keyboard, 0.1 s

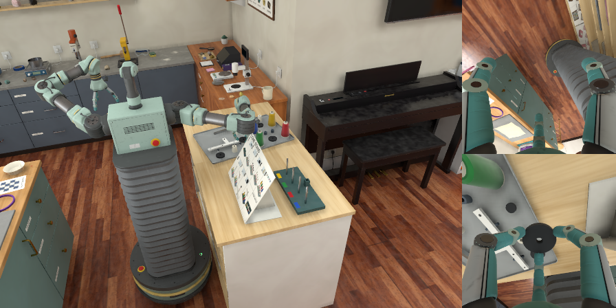R 17 1097 1733, -1 100 1, -51 0 -86, 52, tips 0 -34 146, 30 17 146, -29 17 146. L -815 854 1826, 0 100 0, 97 0 25, 142, tips 0 82 147, 71 -41 147, -71 -41 147. Base. Camera 1232, -3 57 82, 100 5 0

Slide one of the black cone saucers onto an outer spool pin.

R> d16 r4 s15 x15
